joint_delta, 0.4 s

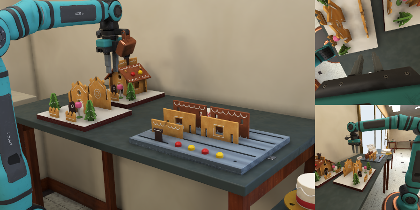R joints -22 -8 99 1 89 98, 535 193 187, -1 1 -100, 97 24 -1, 26. Camera -232 -1210 474, 55 79 -27, 81 -58 -4

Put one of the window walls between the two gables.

R622487518494497383500
